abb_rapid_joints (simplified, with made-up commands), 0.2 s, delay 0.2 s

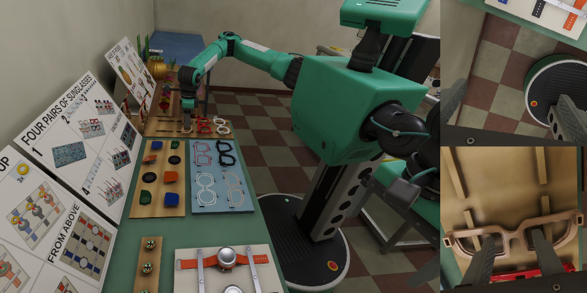R joints 102 62 -110 113 -89 79 -119, 524 -328 17, 0 -1 -100, -18 -98 1, 45. L joints 19 115 -4 125 119 -90 30, 367 446 223, 0 0 -100, 0 -100 0, 110. Torso joints 476. Base. Camera 710 564 524, -31 -77 -57, -95 30 11
T_ROB_R: MoveAbsJ [101.8,61.6,-110.0,112.9,-89.0,79.2,-119.1], v10, fine, tool0;
T_ROB_R: g_MoveTo 45.0;
T_ROB_L: MoveAbsJ [19.1,114.7,-4.0,124.9,118.5,-89.6,29.8], v10, fine, tool0;
T_ROB_L: g_MoveTo 110.0;
Set_torso [475.9];
Set_base [0.0,0.0,0.0];

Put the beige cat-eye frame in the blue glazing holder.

T_ROB_R: MoveAbsJ [101.4,61.7,-110.2,112.9,-89.4,78.8,-119.1], v10, fine, tool0;
